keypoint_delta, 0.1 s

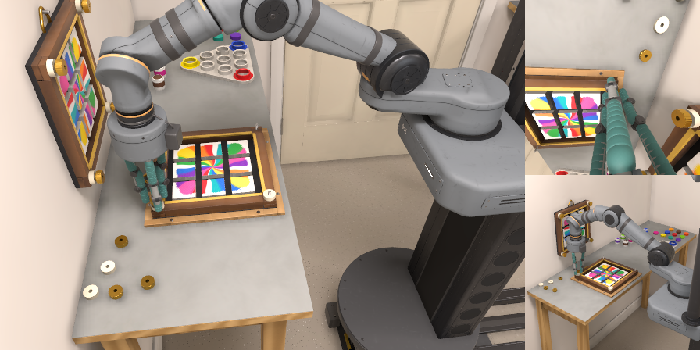R -216 643 609, -1 100 0, -60 -1 -80, 27. Camera 700, 0 69 72, 100 0 0

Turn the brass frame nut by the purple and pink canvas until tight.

R500500500496500484503500515
